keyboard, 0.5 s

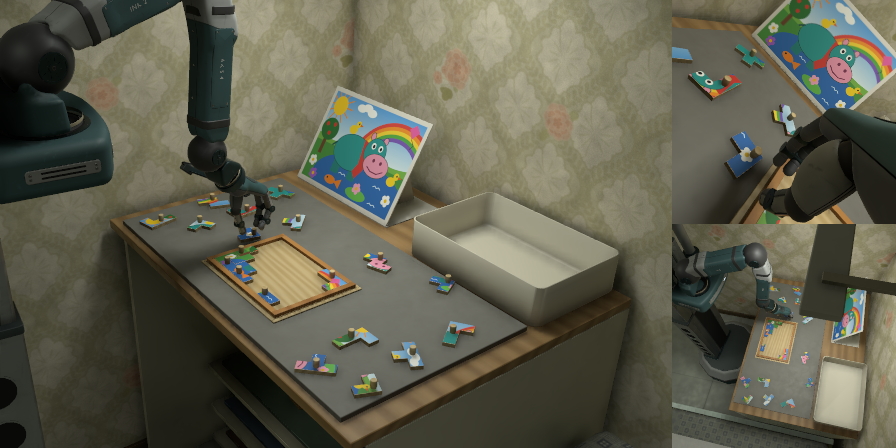R -170 785 1529, 0 100 2, 70 -1 71, 27, tips 15 26 124, 21 68 125, 4 68 125. Camera 850, 1 45 89, 100 -2 0

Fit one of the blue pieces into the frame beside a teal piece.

> d3 f10 w35 k1 q4 x1
